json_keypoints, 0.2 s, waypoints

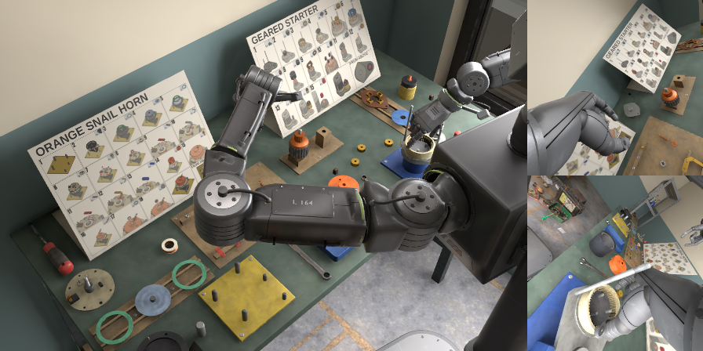R 415 -168 107, 22 0 -98, -3 100 -1, 45, tips 13 0 105, 12 79 105, 5 36 62, -8 34 55, -18 33 50. L 533 249 272, 0 0 -100, -97 26 0, 19, tips 13 -17 104, 13 -62 105, 6 -36 62, -8 -34 55, -18 -33 50. Base. Camera -325 705 1164, 59 -32 -74, -49 -87 -1
{"right": {"points": [388.8, -167.6, 224.1, 415.7, -200.0, 107.2, 413.8, -135.5, 106.7], "thumb": [12.6, 0.3, 104.7], "index": [12.3, 78.5, 105.4], "middle": [5.2, 36.4, 62.1], "ring": [-8.4, 33.8, 55.0], "little": [-17.9, 32.7, 49.8]}, "left": {"points": [532.6, 249.3, 391.6, 513.8, 253.9, 271.6, 551.7, 243.9, 271.7], "thumb": [12.6, -17.1, 104.4], "index": [12.6, -61.5, 105.3], "middle": [5.7, -36.2, 62.1], "ring": [-8.1, -33.8, 55.1], "little": [-18.0, -32.6, 50.0]}, "base": [0.0, 0.0, 0.000]}

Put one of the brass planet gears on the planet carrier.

{"right": {"points": [389.2, -167.1, 251.5, 416.0, -199.6, 134.6, 414.1, -135.0, 134.0], "thumb": [12.6, -0.3, 104.7], "index": [12.3, 78.7, 105.4], "middle": [5.2, 36.9, 61.7], "ring": [-8.4, 33.9, 54.8], "little": [-17.5, 32.9, 49.1]}, "left": {"points": [532.7, 249.4, 391.6, 513.9, 253.9, 271.5, 551.9, 243.9, 271.7], "thumb": [12.7, -17.2, 104.9], "index": [12.4, -62.1, 105.4], "middle": [5.7, -36.2, 62.2], "ring": [-8.1, -33.8, 55.2], "little": [-17.7, -32.7, 49.6]}}
